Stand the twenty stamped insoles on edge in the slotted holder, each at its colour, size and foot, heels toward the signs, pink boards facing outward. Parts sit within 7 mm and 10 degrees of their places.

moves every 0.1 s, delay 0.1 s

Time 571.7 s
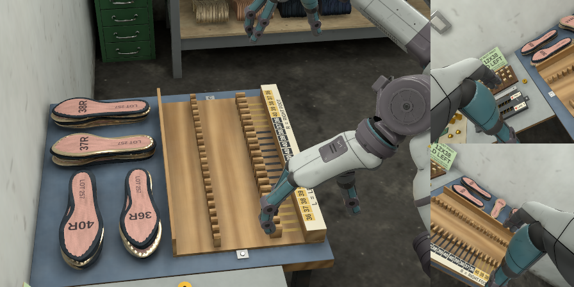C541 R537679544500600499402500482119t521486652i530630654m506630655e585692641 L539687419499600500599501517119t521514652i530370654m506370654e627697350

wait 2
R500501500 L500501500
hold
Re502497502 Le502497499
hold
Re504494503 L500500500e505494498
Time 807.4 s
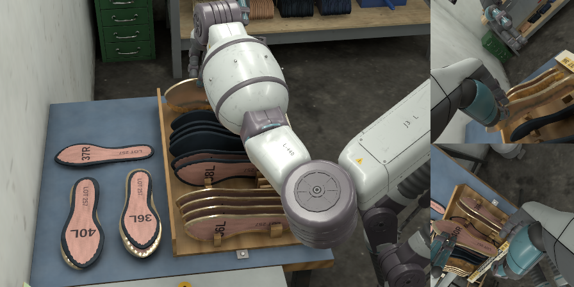C541 R514703585513525404488596524051t521523653i530594655m506594654e604705683 L490712548480598503513506401003t521457653i529435655m506434654e542683417

Rt500507499i500495499m500498499 L500515500500501500500
Rt500499500i500498500m500498500 L501512500
Rt500502500i500496500m500496500 L501512500500501500500
Rt500503500m500499500 L500514500
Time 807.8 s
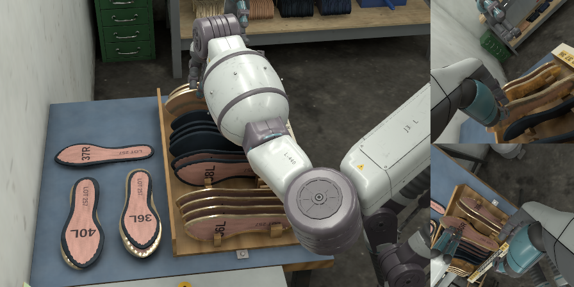C541 R514703585513525404488596524039t522529653i530588654m506589654e604705683 L490719548480598503513506401003t521457653i529435655m506434654e543687417

Rt501513498i500493499m500497499 L500514500
Rt500500501i500499500m500499500 L500512500
Rt500502500i500498500m500498500 L500507500
Rt499494501i500503501m500500501 L500503500
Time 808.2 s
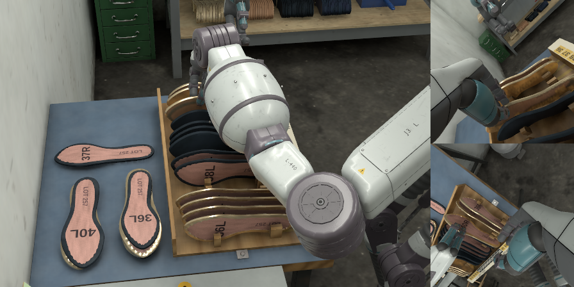C541 R514703585513525404488596524029t522536652i530583654m506586654e604705683 L490724548480598503512506401003t521457653i529435655m506434654e545690417

hold
hold
R493500500500495506500 Lt501491498i500506498m500502499
R486499500500490512500 Lt501500500i500501500m500501500
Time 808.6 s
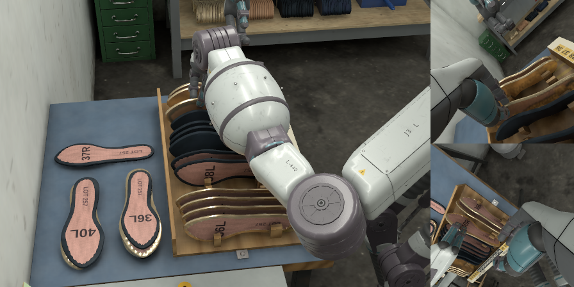C541 R514703585513525404488596524035t521530653i530586655m506586655e604705683 L490725548480598503512506401003t521457653i529435655m506434654e545690417

R482499500499487515500 Lt500501500i500499500m500499500
R481499500499487516500
R482498500499487516500 Lt500500499i500499500m500499500
R483498500499488515500 Lt500501500i500499500m500499500
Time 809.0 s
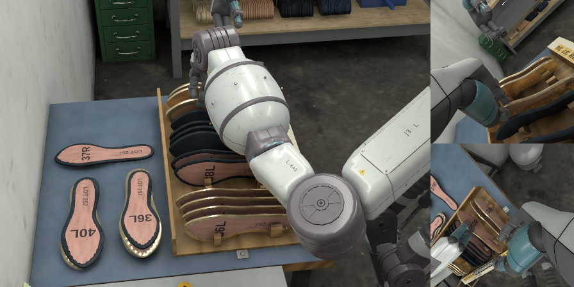C541 R508703585524528407466592519036t521530653i530586655m506586655e599706681 L490725548480598503512506401006t521460653i529433655m506433655e545690417

R483498499499488515500 Lt500504500i500494500m500495500
R482499499499488515500 L500498500t500508500i500489499m500489500
R482498499499488515500e486509490 L500485500t500509500i500486499m500487500e495489499
R482498500499488515500 L498471499t500510500i500487500m500487500
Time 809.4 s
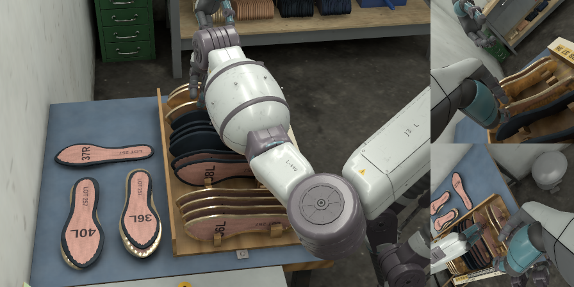C541 R501702585534532412444583509036t521530653i530586655m506586655e593708678 L490725548480598503512506401016t521464653i529428655m506428655e545690417

R483498499499488515500 L491466492501495500500t500510500i500488500m500488500
R483498499499488515500 L484474484501489499500t500511500i501489500m500489500
R483498498499488515500 L477487477501484498500t500511500i501489500m500489500
R483497497499488516500 L473498473502482498500t501511500i500489500m500489500
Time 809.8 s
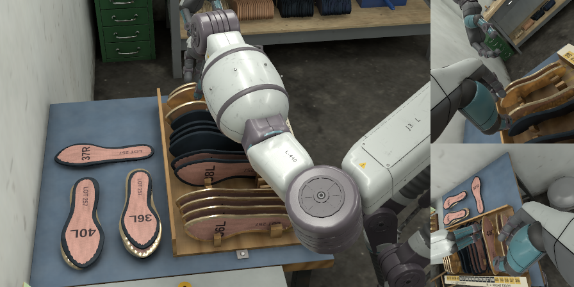C541 R494702585542539418428569495036t521530653i530586655m506586655e587711674 L487713545480598503519507402044t521476653i529411655m506411655e543684415

R483498496499488515500 L472506472502481498500t501511500i500489500m500489500
R483498496499487515500 L472506472502481499500t500512500i500489500m500489500
R483497496499487515500 L472505473501481499500t500508500
R484498495498488515500 L473506473501482499500t500503500
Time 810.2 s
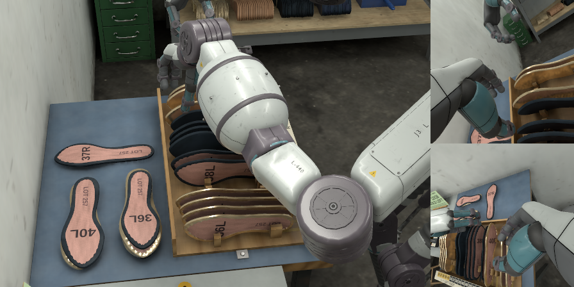C541 R488701583547547426417551480036t521530653i530586655m506586655e580713670 L476714533482598501544509411073t521490653i530397655m505397655e547685410

R484498494498488515500 L472505473502482499500t500499500
R484498493499488515500 L473505473502481499500t500498500e506501494
R484498491499488515500 L473505473502481498500t500498500
R485497490499488515500 L472505473501481499500
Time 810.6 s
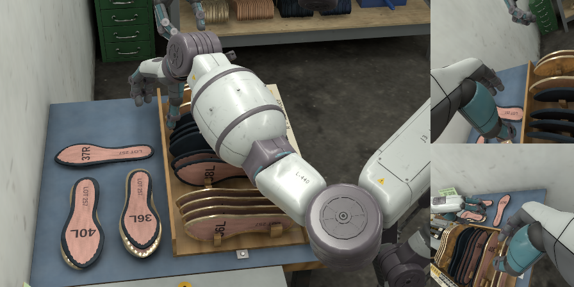C541 R481701581549556433413532463036t521530653i530586655m506586655e573714665 L465716522485599499567509426079t521492653i530394655m505393655e550686408

R485498490499487515500 L472506473501481499500t500499500
R485498489499487515500 L472505473501482499500
R485498488499488515500 L472505473502482499500
R485498487499488515500 L473505473502481499500
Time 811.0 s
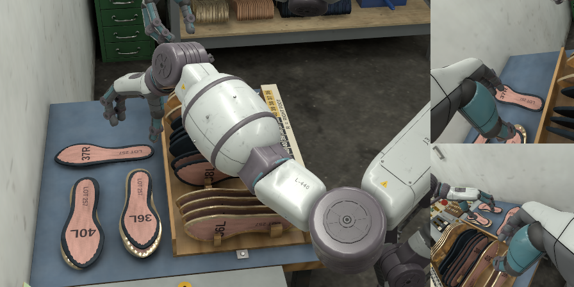C541 R475700577548565441417512446036t521530653i530586655m506586655e565715658 L453718510488599498584509447078t521491653i530394655m505393655e551687408

R486497486499488515500 L473505473501481499500e497500503
R486498484499488515500 L472505473501481498500
R486498483499487515500 L472505473501481498500
R486498482499487515500 L472505473501482499500
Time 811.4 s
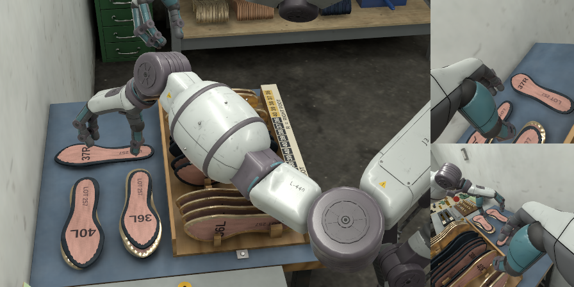C541 R469699571543574447427494432036t521530653i530586655m506586655e557716651 L442720498492600498596507472078t521491653i530394655m505393655e550688409

R487498482499488515500 L472506473501482499500
R487498481499488516500 L473509474501482499500
R486497482499488516500 L478518478501484499500
R486498482499487515500 L483528483500488500500e499508508
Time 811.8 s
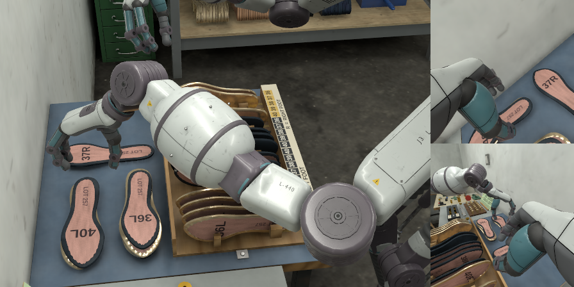C541 R463699564535581453444478420036t521530653i530586655m506586655e550716644 L431723487495600500600505498078t521491653i530394655m505393655e548689413

R487499482499487515500 L491537491500494500500e502511506
R487499481499488515500 L497536497e505512504
R487498481499488515500 L500524500
R487497482499488515500 L500508500
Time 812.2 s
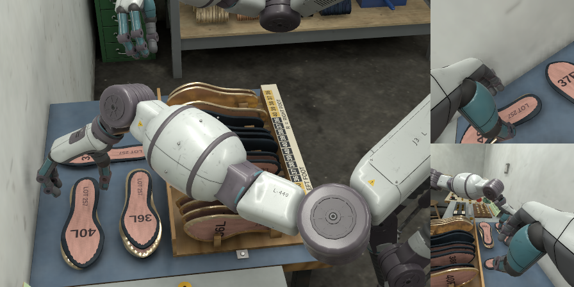C541 R457698556525587457465466413036t521530653i530586655m506586655e543714636 L427736482496600500600504509078t521491653i530393655m505393655e548693415

R487498482499488515500
R488499482500487515500
R487499482500487515500
R487498483499488514500
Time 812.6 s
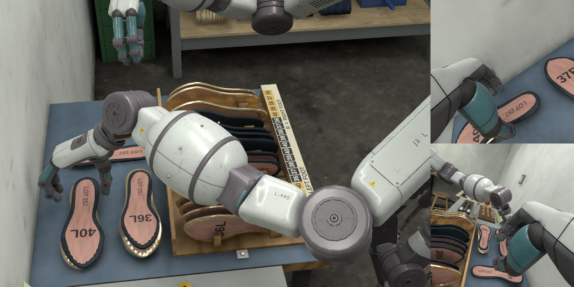C541 R452698548513590458490460409036t521530653i530586655m506586655e536712628 L427738482496600500600504509078t521491653i530393655m505393655e549694416

R492500489499493509500
hold
hold
R501499501500500500500
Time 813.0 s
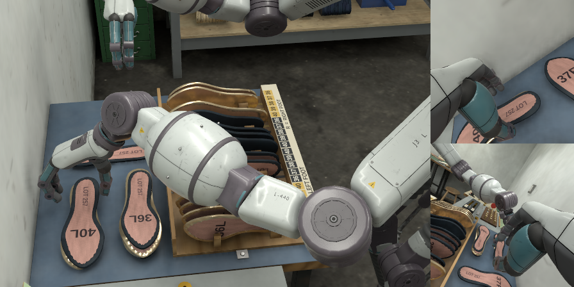C541 R448697543506591458506458409036t521530653i530586655m506586655e532710624 L427738482496600500600504509078t521491653i530393655m505393655e549694416

L500502500500499500500t500498500i500501500m500502500
L501511498t500495500i500505500m500505500
L501520497499499500500m500505500
L501520498t500495500i500505500m500505500
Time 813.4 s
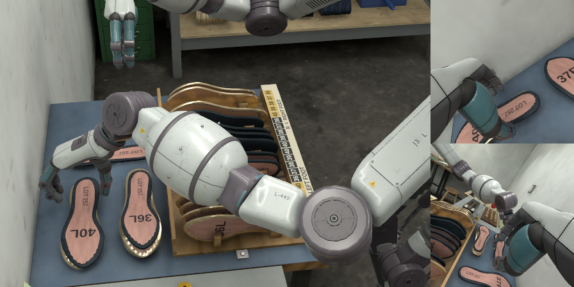C541 R448697543505591458506458409036t521530653i530586655m506586655e532710624 L427740482496600500599504510074t521490653i530395655m505395655e549695416

L499514500t500496500i500505500m500505500
L499507500t500496500i500505500m500505500
L500503500t500496500i500505500m500506500
Lt500496500i500505500m500506500
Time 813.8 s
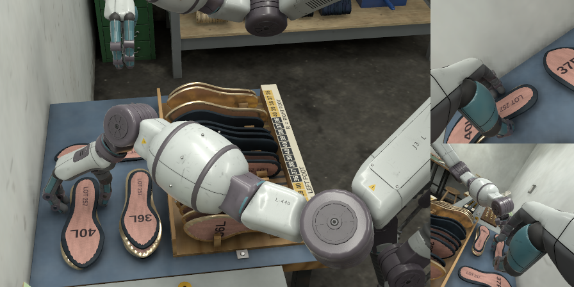C541 R448697543506591458506458409036t521530653i530586655m506586655e532710624 L427746481496600499599504510062t522484653i530402655m506402655e550697417

Lt500496500i500505500m500506500
Lt500501500i500505500m500500499
Lt500496500i500502500m500502499
Lt500487499i500506499m500504499
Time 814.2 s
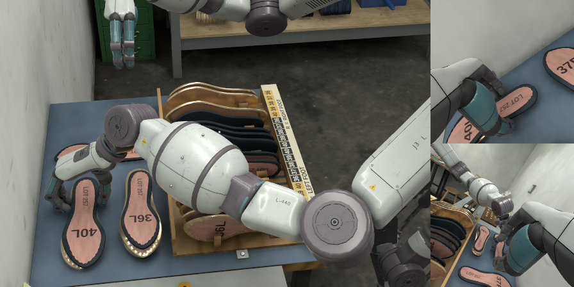C541 R448697543506591458506458409036t521530653i530586655m506586655e532710624 L427746481496600499599505510056t522483653i530407655m505406655e550697417

Lt501479497i500511498m500507499
Lt501478496i500513497m501508498
L500498500t501477496i500515497m501510498
L500487500
L500474500
